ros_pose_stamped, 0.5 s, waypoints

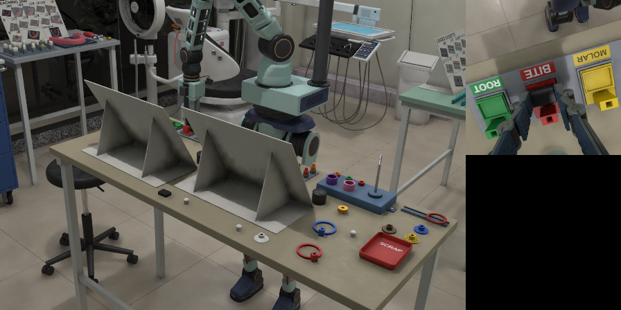R 234 -245 903, 0 0 -100, 3 100 0, 35. Base. Camera 1662 1149 1676, -70 -58 -41, -64 76 3
pose: {position: {x: 0.2344, y: -0.2449, z: 0.9031}, orientation: {x: 0.016, y: 1.000, z: 0.000, w: 0.001}}
gripper: {position: 0.0347}
base: {forward: 0.0000, left: 0.0000, turn_left: 0.000}

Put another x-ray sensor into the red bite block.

pose: {position: {x: 0.2338, y: -0.2457, z: 0.9027}, orientation: {x: 0.016, y: 1.000, z: 0.000, w: 0.000}}
gripper: {position: 0.0458}
base: {forward: 0.0000, left: 0.0002, turn_left: 0.000}
